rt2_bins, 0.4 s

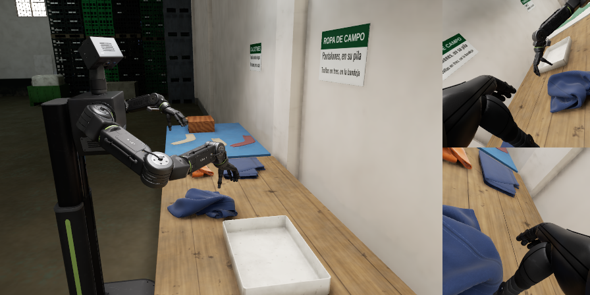R 563 -101 942, 0 0 -100, 70 71 0, 81, tips 13 -10 103, 18 89 104, 3 90 105, -11 90 102, -24 88 86. L 359 277 1121, 24 -25 -94, -67 66 -34, 81, tips 13 10 103, 18 -89 104, 3 -90 105, -11 -90 102, -24 -88 86. Base. Camera 363 -1360 1470, 14 95 -28, 99 -15 -1

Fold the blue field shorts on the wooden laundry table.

0 128 129 106 128 128 128 0 128 128 128 128 128 128 128 128 128 128 128 128 128 128 128 128 128 128 128 128 128 0 128 128 128 128 128 128 128 128 128 128 128 128 128 128 128 128 128 128
